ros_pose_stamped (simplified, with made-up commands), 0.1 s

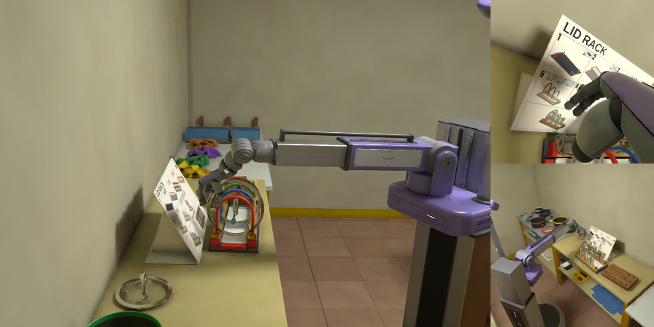R 802 -280 1058, 0 -2 -100, 55 -84 2, 36, tips 15 22 122, 24 73 123, 6 73 123, -9 31 78, -18 32 70. Base. Camera 1443 1068 1659, -48 -83 -29, -87 49 2
pose: {position: {x: 0.8021, y: -0.2796, z: 1.0577}, orientation: {x: 0.958, y: 0.287, z: -0.005, w: 0.012}}
gripper: {position: 0.0355}
thumb: {thumb_x: 0.0150, thumb_y: 0.0224, thumb_z: 0.1223}
index: {index_x: 0.0242, index_y: 0.0730, index_z: 0.1229}
middle: {middle_x: 0.0062, middle_y: 0.0728, middle_z: 0.1230}
ring: {ring_x: -0.0090, ring_y: 0.0310, ring_z: 0.0781}
little: {little_x: -0.0184, little_y: 0.0318, little_z: 0.0699}
base: {forward: 0.0000, left: 0.0000, turn_left: 0.000}

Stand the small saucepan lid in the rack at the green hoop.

pose: {position: {x: 0.8533, y: -0.2373, z: 1.0286}, orientation: {x: 0.905, y: 0.425, z: 0.004, w: 0.006}}
gripper: {position: 0.0360}
thumb: {thumb_x: 0.0150, thumb_y: 0.0222, thumb_z: 0.1223}
index: {index_x: 0.0242, index_y: 0.0735, index_z: 0.1230}
middle: {middle_x: 0.0061, middle_y: 0.0736, middle_z: 0.1225}
ring: {ring_x: -0.0091, ring_y: 0.0309, ring_z: 0.0775}
little: {little_x: -0.0182, little_y: 0.0320, little_z: 0.0706}
